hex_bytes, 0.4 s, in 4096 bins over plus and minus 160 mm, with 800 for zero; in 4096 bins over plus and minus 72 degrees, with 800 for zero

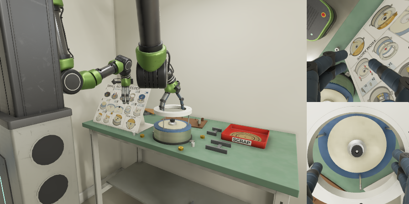R 102 239 985, 0 100 -1, -92 0 -40, 116, tips 0 -69 147, 12 64 149, -12 64 149. L -164 216 1093, 0 100 0, 3 0 100, 34, tips 0 26 145, 12 -25 147, -12 -25 147. Base. Camera 409, 0 20 98, 100 1 0

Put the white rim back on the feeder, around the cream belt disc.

8108078358008008000008008008008008008008008008007FC7FA7FD800800800BCB800800800800800800800800800800800800
